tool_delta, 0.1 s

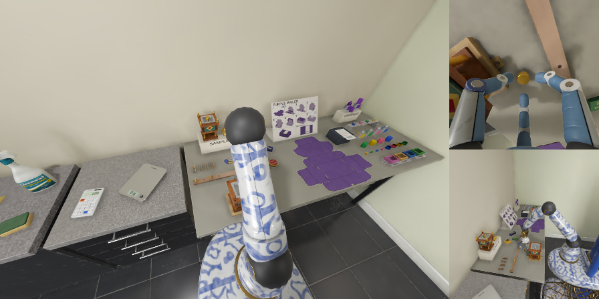R 98 707 490, -1 100 -1, 66 1 75, 43, tips 0 -29 147, 25 15 146, -25 14 146. Base. Camera 760, 0 70 71, 100 0 0

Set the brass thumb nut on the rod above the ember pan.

R499500507500500500501t500499500i500499500m500500500
